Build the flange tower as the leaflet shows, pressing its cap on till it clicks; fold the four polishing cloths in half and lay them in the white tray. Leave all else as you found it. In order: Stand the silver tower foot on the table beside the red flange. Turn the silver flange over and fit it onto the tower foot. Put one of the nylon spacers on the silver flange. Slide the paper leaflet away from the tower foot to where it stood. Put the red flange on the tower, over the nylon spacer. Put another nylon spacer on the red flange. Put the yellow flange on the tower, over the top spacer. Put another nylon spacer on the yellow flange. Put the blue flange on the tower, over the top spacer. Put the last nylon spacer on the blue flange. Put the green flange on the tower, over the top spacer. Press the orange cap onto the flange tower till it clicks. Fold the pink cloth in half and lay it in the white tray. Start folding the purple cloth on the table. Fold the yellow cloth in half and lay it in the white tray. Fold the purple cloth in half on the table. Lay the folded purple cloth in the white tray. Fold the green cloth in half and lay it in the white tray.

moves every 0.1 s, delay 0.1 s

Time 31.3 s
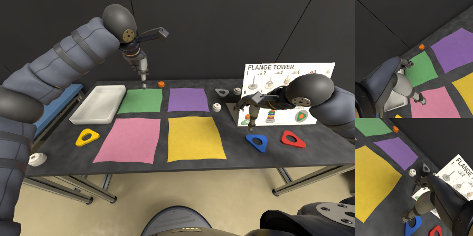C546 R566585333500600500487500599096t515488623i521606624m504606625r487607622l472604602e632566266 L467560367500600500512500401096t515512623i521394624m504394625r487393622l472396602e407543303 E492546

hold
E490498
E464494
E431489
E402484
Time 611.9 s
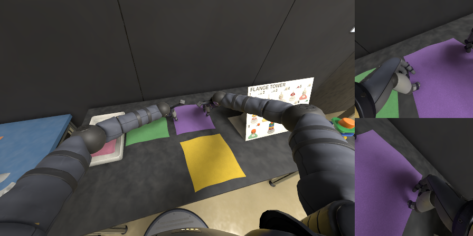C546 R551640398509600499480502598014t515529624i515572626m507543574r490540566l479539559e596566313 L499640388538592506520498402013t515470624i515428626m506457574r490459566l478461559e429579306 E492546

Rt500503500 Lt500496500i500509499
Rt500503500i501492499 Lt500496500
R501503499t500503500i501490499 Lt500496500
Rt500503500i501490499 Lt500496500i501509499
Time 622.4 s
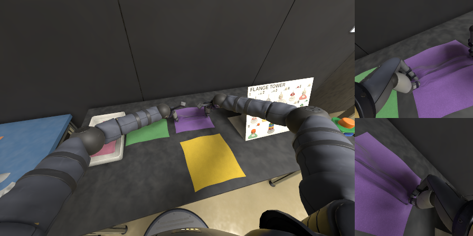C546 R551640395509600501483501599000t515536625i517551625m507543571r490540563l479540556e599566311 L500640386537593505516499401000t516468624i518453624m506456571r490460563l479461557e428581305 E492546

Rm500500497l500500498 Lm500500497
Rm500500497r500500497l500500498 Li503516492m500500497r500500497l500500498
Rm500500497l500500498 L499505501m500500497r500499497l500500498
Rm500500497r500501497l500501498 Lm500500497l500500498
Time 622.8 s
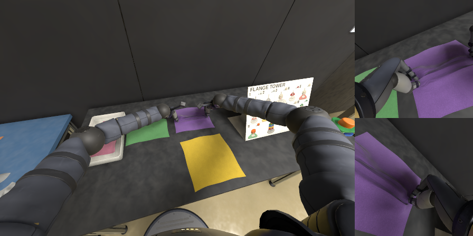C546 R551640395509600501483501599000t515537625i517551626m507543567r490540560l479540554e599566311 L500640386537593506516499401000t516467624i517453624m506456568r490460560l479460554e428581305 E492546

Rm500500497l500501498 Lm500500497r500499498l500499498
Lm500500497r500499498
Rm500501498r499501499l500501499 Lm500499498l500499499
Lm500499498r500499499l500499499
R501502500m500501499r500501499 L499504502r500499499
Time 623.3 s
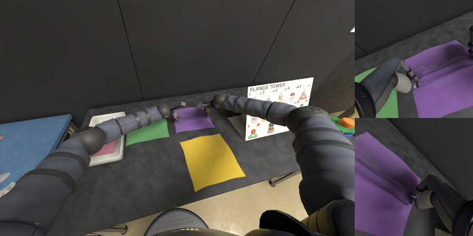C546 R551640395509600501483501599000t515537625i517551626m507544563r490541557l478542551e599566311 L500640386537593506516499401000t516467624i517453624m506456564r490459557l478459552e428581305 E492546

R501500500r500501499 L499501502
R500496501 L499498501r499499499
R500492501r500501499 L500494501
R500489500 L501489501t500484495i502510496r500499499
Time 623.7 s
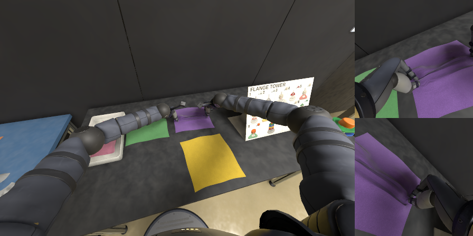C546 R551639395509600500483501599000t515537625i517551626m507545563r490542556l478542551e599566310 L500640386537593505517499401000t516467624i517453624m506455563r490458556l478458551e428580305 E492546

R499487499 L501487500t500489497i501505498
R499486500 L500487499i501506498
R499487500 L500487500
R499487500 L500486500
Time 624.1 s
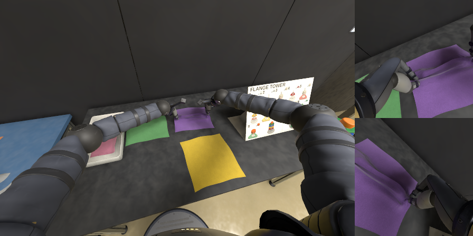C546 R551633395509600500483501599000t515537625i517551626m507545563r490543556l478542551e600564310 L500634386537593506517499401000t516467624i517452625m506455563r490457556l478458551e427578305 E492546

R499485500 L501485500t501488497i502509497
R500486500 L500487500
R500491500 L500490500t500487497
R500495500 L500494500
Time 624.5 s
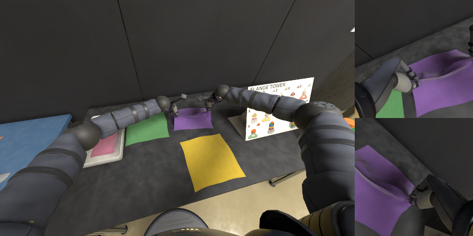C546 R551628395509600500483501599000t515537625i517551626m507545563r490543556l478542551e601561310 L500629386537593506517499401000t516466625i519452625m506455563r490457556l478458551e426576306 E492546

hold
Li500510496
hold
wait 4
R499505502 L499506502
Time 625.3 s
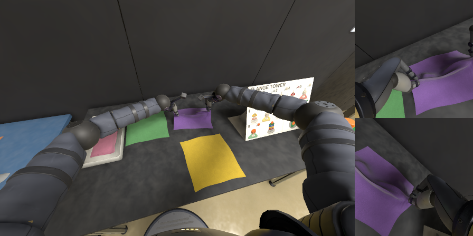C546 R551627395509600500483501599000t515537625i517551626m507545563r490543556l478542551e602561310 L501628386537593506517499401000t515465625i517451625m506455563r490457556l478458551e426575306 E492546

R498511504 L499512504
R498514505 L499514506e507504501
R499513505t502524491 L499512506e506502501
R500508503t502516494i502487494m500500502r500499502l500499501 L500507503t501493498i501503499m500500503r500501502l500501501
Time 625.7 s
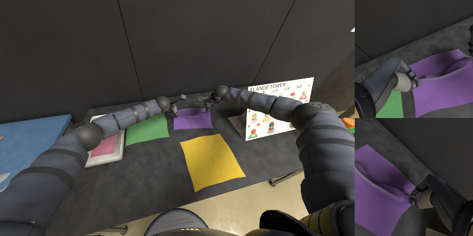C546 R550631396509600500483501599000t515537625i517551626m507545563r490543556l478542551e600563311 L500632388537593505517499401000t515465625i517451625m506455563r490457556l478458551e427576306 E492546

R500502502t500500498i499505499m500499507r500498506l501497503 L500503500t500503499i499490501m500501506r500501504l501501503
Rt500489499i497519501m500499507l501498507 Lt500510500i498478502m500501510r500502508l501502507
Rt500486500i498518500m500500506 L499500500t500512500i498480500m500501508r500501505l501501505
Rm500500502r500500502l500500504 Lt500509500m500500506
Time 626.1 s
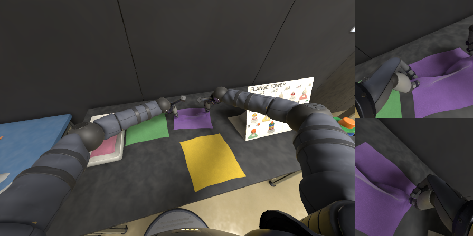C546 R550633397509600500483501599000t515536624i516556625m507544569r490541561l479539554e599564312 L500633389537593506517499401003t515467624i516443626m506456569r490459560l479460554e428577306 E492546

Rt500494500i500505499m500500502r500500502 Li500496499m500500502r500500502l500500502
Ri500501500m500500502r500500502l500500502 Lm500500501
R500500499r500500502 Li500501500r500500502l500500502
Ri500499500m499500502r500500502 Lr500500502
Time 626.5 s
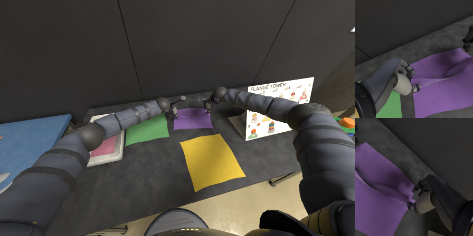C546 R550633397509600500483501599018t515524624i515570625m507544572r490541563l479539559e599564312 L500633389537593506517499401018t515476624i516430625m506456574r490459564l479461558e428577306 E492546

Rr500500502
Rm500500502 Lr500501501
R500500501m500500501 L500500500
L500501501
R499501500
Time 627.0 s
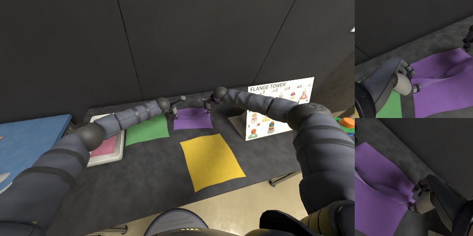C546 R550633398509600500483501599018t515524624i515569625m506544574r490541566l479539560e599564312 L500634389537593506517499401018t515476624i515431625m506457574r490460566l479460559e428577306 E492546

hold
R500499500 L500499500
R500492500 L500492499
R500484499e503489500 L500484499
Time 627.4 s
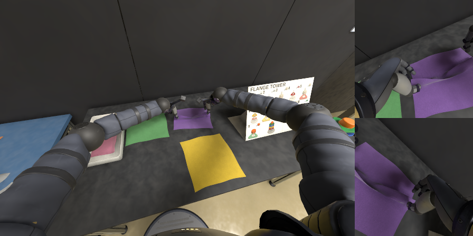C546 R550633397509600500483501599018t515524624i515569625m506544574r490541566l479539560e598564312 L500633389537593506517499401018t515476624i515431625m506457574r490460566l479460559e429577306 E492546

R500480499 L500480499
R500479498 L500479498
R501480497 L501480497
R501480495 L501480496
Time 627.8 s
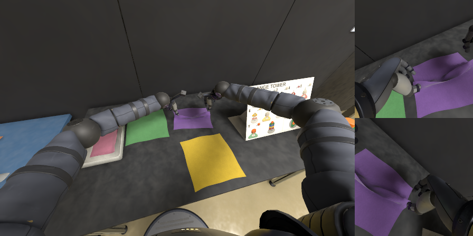C546 R550624397509600500483501599018t515524624i515569625m506544574r490541566l479539560e600560311 L500625388537593506517499401018t515476624i515431625m506457574r490460566l479460559e427573307 E492546

R501480494 L501480495e494487501
R501481494 L500481494
R501488497 L500488496
hold
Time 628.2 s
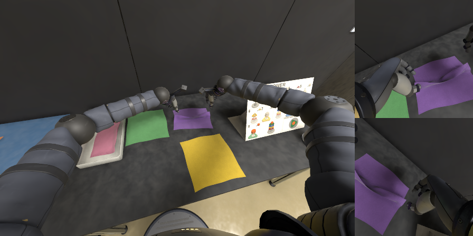C546 R551616395509600501483501599018t515524624i515569625m506544574r490541566l479539560e603556310 L500617386537593506517500401018t515476624i515431625m506457574r490460566l479460559e424569307 E492546

hold
hold
hold
hold
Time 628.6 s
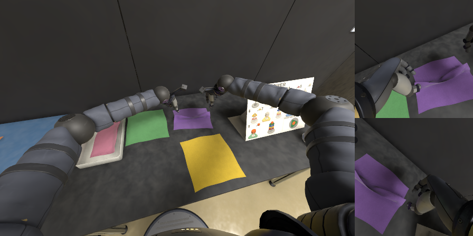C546 R551616395509600500483501599018t515524624i515569625m506544574r490541566l479539560e603556309 L500617386537593506517499401018t515476624i515431625m506457574r490460566l479460559e424569307 E492546

B496500500
B484500499
B468500499
B456500499
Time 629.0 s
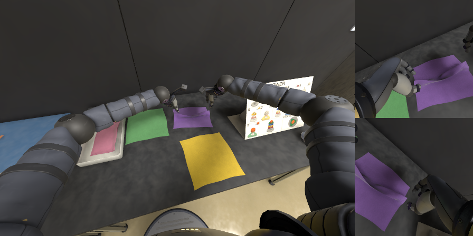C546 R551617394509600500483502599018t515524624i515569625m506544574r490541566l479539560e603556309 L501618385537593505517498401018t515476624i515431625m506457574r490460566l479460559e424569306 E492546

B450500500
B450500500
B457500499
B471500499
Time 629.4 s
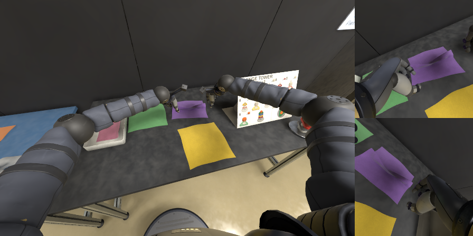C545 R551615395509600501483500599018t515524624i515569625m506544574r490541566l479539560e603556314 L500615387537593506517500401018t515476624i515431625m506457574r490460566l479460559e423569312 E492546

B488500500
hold
hold
hold
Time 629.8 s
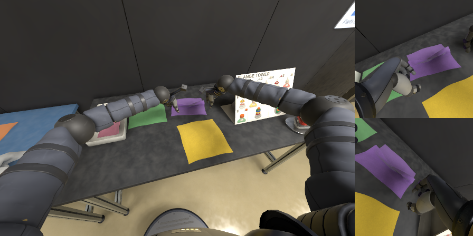C546 R551617394509600500483501599018t515524624i515569625m506544574r490541566l479539560e603556309 L500617386537593505517499401018t515476624i515431625m506457574r490460566l479460559e424569306 E492546

hold
hold
hold
hold
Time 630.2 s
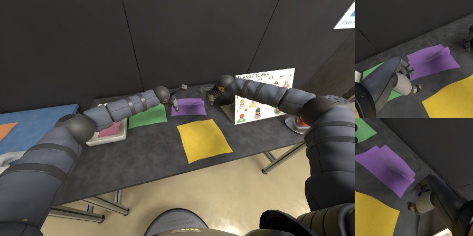C546 R551616395509600500483501599018t515524624i515569625m506544574r490541566l479539560e603556310 L500617386537593506517499401018t515476624i515431625m506457574r490460566l479460559e424569308 E492546

hold
hold
R502502492t500496500i500505500 L502502491t500504500i500495500
R505507485500499500500t500495500 L505506483500499500500t500505500
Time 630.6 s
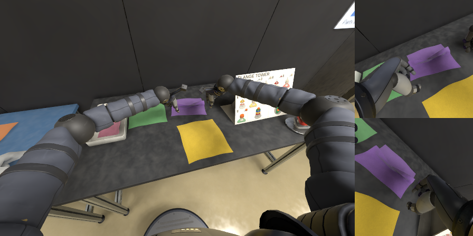C546 R551616394509600500483501599018t515524624i515570625m506544574r490541566l479539560e603556310 L501617386537593506517499401018t515476624i515431625m506457574r490460566l479460559e424569307 E492546

R508511477 L507510475
R509512472500498500500 L509512469500498500500
R510512469500498500500 L510512466499498500500e493507496
R510513469500498500500 L510513465499498500500
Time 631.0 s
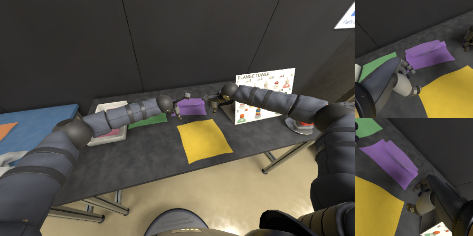C546 R554621384509600501481501598025t515519624i515574625m506544574r490541566l479539560e609557304 L504621374537593507519499402025t515481624i516426625m506457574r490460566l479460559e421572306 E492546

R510514469500498500500 L509513466
R510514470 L509513466499499500500
R510513470499498501500 L510512467499498500500
R510513470e515499480 L510513466e502510497
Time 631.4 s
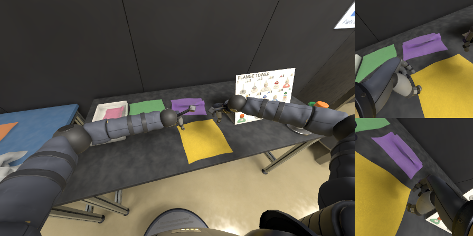C546 R558627370509600501479501598025t515519624i515574625m506544574r490541566l479539560e618559295 L508627359537593507521499402025t515481624i515426625m506457574r490460566l479460559e419577304 E492546

R510514470500498500500 L510513466500499500500e502510497
R509513472 L509513469500498500500e504512497
R506513480 L507513478e504511497
R503513489499499500500 L504513488e503508497
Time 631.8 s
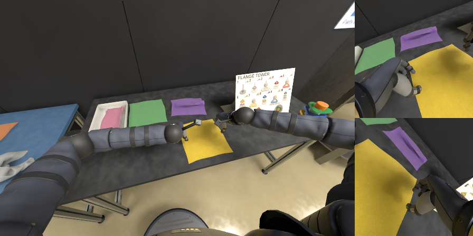C546 R562632358509600502476500597025t515519624i515574625m506544574r490541566l479539560e624560286 L512632346537593508524499403025t515481624i515426625m506457574r490460566l479460559e420582302 E492546

R501514496 L501514495499500500500
R500513499 L499513499
R500510500 L499510500
R500506500 L500506500
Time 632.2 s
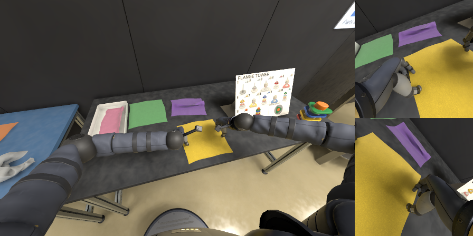C546 R563638356509600501475501597025t515519624i515574625m506544574r490541566l479539560e625561285 L512638343537593507524498403025t515481624i515426625m506457574r490460566l479460559e421586301 E492546

hold
hold
R500500500
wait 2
L500501500
R500501500
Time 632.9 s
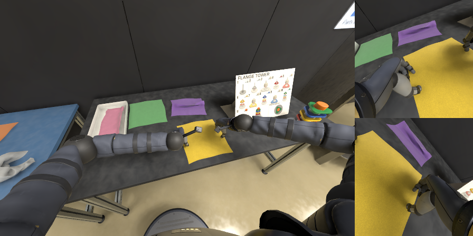C546 R563640356509600501475501597025t515519624i515574625m506544574r490541566l479539560e624562285 L512640343537593507524498403025t515481624i515426625m506457574r490460566l479460559e421587301 E492546

L500502500
hold
R500501499
L500501500
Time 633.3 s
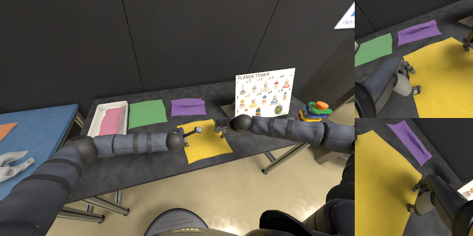C546 R563640356509600501476501597025t515519624i515574625m506544574r490541566l479539560e624562285 L512640343537593507524498403025t515481624i515426625m506457574r490460566l479460559e421587300 E492546

R500501500
L499502499
R500501500 Li499499500
Ri499501500
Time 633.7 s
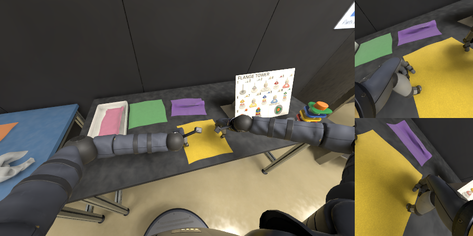C546 R563640356509600501475501597025t515519624i516574625m506544574r490541566l479539560e624562286 L512640344537593507524498403025t515481624i516426625m506457574r490460566l479460559e421587300 E492546

L500502500
R500502500 L499503500
L499503500
hold
hold
Ri500501500 Li499499500
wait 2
R500501500
Rt500505500i500496500 Lt500495500i500504500
hold
Li500505500
